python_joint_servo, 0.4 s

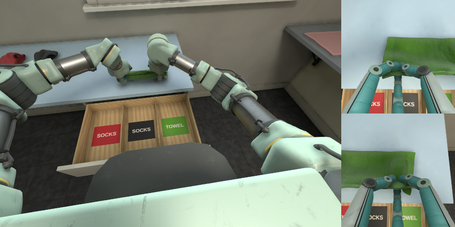R joints 66 8 -61 75 67 -105 -154, 682 -30 890, 53 1 -85, -42 -87 -27, 10, tips 0 -14 146, 10 4 144, -13 5 145. L joints 82 28 -90 85 -149 82 -20, 680 148 890, 53 1 -85, 44 -86 26, 3, tips 0 9 145, 7 1 144, -11 -7 146. Torso joints 343. Base. Head -8 56. Camera 97 -9 1365, 55 -8 -83, -14 -99 0
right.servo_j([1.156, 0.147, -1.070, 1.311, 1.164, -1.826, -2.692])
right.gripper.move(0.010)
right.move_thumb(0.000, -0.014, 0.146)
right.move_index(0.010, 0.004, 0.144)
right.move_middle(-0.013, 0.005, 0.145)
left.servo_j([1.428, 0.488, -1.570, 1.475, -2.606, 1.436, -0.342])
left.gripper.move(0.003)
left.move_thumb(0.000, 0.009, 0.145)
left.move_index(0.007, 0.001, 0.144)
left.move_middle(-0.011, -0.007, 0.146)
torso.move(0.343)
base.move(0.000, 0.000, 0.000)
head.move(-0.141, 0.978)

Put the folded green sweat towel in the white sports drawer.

right.servo_j([1.176, 0.143, -1.056, 1.319, 1.206, -1.880, -2.664])
right.gripper.move(0.000)
right.move_thumb(0.000, -0.008, 0.143)
right.move_index(0.003, 0.001, 0.141)
right.move_middle(-0.002, 0.001, 0.140)
left.servo_j([1.456, 0.493, -1.567, 1.480, -2.575, 1.457, -0.373])
left.gripper.move(0.008)
left.move_thumb(0.000, -0.007, 0.135)
left.move_index(-0.013, 0.007, 0.130)
left.move_middle(0.012, 0.007, 0.130)
base.move(0.000, 0.000, -0.001)
head.move(-0.143, 0.978)
